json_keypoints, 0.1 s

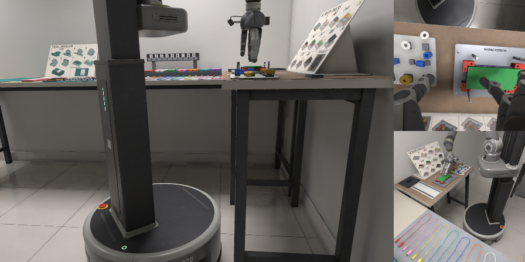R 419 -153 923, 3 2 -100, 60 80 3, 104, tips 0 -69 176, 30 124 157, 0 58 178, -30 121 160. Base. Camera -380 -998 909, 51 82 -26, 85 -53 -2
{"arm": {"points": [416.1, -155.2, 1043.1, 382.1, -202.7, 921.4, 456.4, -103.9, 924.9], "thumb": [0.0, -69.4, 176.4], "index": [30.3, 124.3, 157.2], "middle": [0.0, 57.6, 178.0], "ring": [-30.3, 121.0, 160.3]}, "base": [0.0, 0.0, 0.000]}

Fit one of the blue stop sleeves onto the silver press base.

{"arm": {"points": [390.0, -181.4, 1045.2, 361.2, -221.8, 924.0, 424.5, -137.7, 926.6], "thumb": [0.0, -60.8, 175.9], "index": [30.3, 124.0, 157.4], "middle": [0.0, 45.5, 178.0], "ring": [-30.3, 124.4, 157.5]}, "base": [0.0, 0.0, 0.001]}
